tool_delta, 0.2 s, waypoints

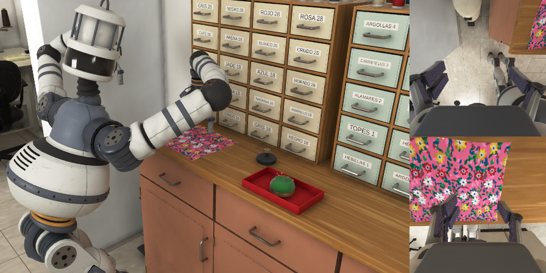R -9 524 1298, 2 100 -1, 66 -2 -75, 82. L -372 432 1544, 0 100 0, 68 0 -73, 120. Camera 1462, 0 40 92, 100 0 0

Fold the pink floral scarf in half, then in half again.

R506439526501499500497 L500500500500500500500
